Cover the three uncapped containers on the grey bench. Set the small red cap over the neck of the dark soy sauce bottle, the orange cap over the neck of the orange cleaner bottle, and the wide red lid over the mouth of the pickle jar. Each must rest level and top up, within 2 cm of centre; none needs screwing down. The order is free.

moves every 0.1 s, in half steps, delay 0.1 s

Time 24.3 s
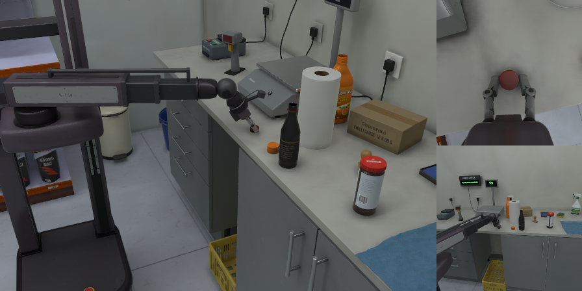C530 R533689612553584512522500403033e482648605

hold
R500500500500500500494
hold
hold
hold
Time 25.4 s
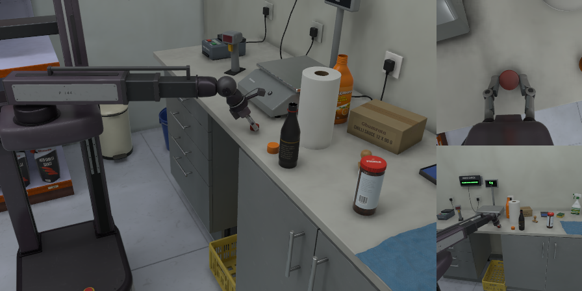C530 R533686612553584512522500403033e482646605

R500454500e497460499
R500446500e496456500
R500444500e495456498
R500444500e497458499
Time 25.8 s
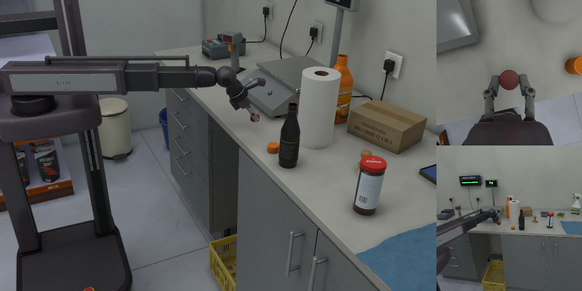C530 R533676612554583512522500403033e481637605

R500448500e499458498
R500450500e502458499
R500446500e499458498
R499446498e499458498
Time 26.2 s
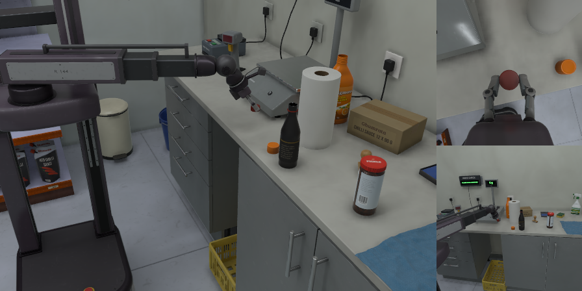C530 R533666612554583512522500403033e481627605

R499446498e499458498
R502448499e502458499
R502448499e502458499
R500450500e500458500
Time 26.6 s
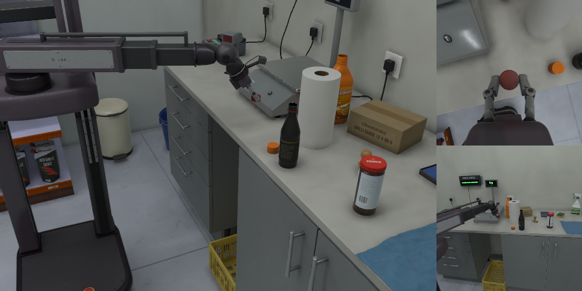C530 R533656612555583513522500403033e481617605

R498448501e498458501
R500446500e498458501
R500446500e499458498
R500450500e500458500
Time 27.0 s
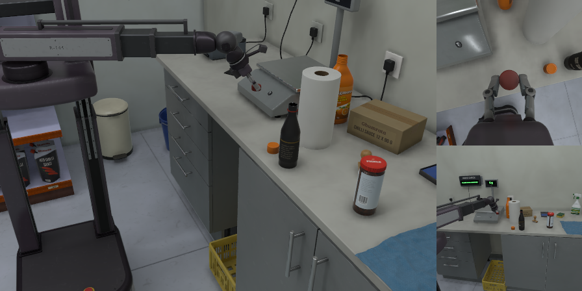C530 R533646612555583512522500403033e481607605

R500448500e500458500
R500448500e500458500
R499450498e502458499
R499458498e504458500
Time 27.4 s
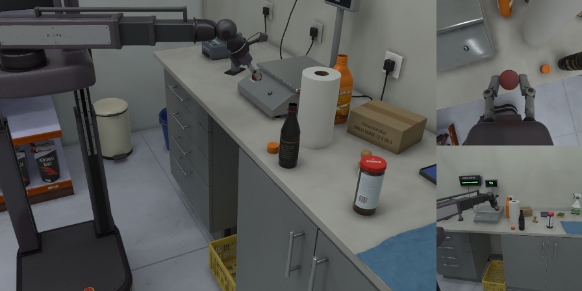C530 R533636612554583512522500403033e481597605

R502468499e506466500
R502482499e504480500
R500494500
hold
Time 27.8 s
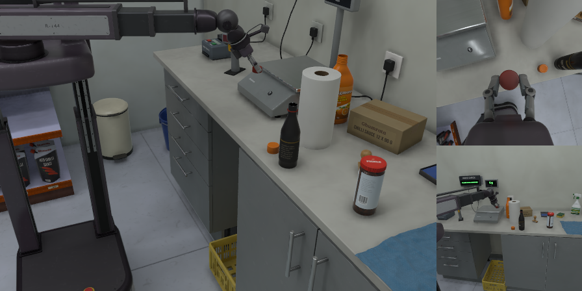C530 R533630612553584512522500403033e482589605

hold
hold
R506500483500502500500
R513500462500506500500
R520500438500510500500
